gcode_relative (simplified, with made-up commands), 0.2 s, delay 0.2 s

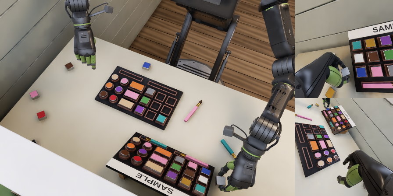R 493 -270 123, 0 0 -100, 82 57 0, 26, tips 15 18 124, 15 75 125, 6 44 74, -10 40 66, -22 39 59. L 687 329 63, 13 -33 -94, -94 -35 0, 14, tips 15 -26 124, 15 -66 125, 7 -44 68, -10 -40 61, -21 -39 55. Base. Camera 1008 226 965, -47 -24 -85, -45 89 0

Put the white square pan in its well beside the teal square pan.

T1 G91 G1 X0.0 Y0.0 Z0.0 A0.0 B0.0 C0.0 S26.3
T2 G91 G1 X-20.2 Y-30.9 Z23.9 A-0.3 B-1.0 C-2.3 S0.0
T2 M100 (middle) 0.1 0.0 -2.3
T2 M100 (ring) 0.0 -0.5 -1.3
T2 M100 (little) -0.2 -0.5 -1.0
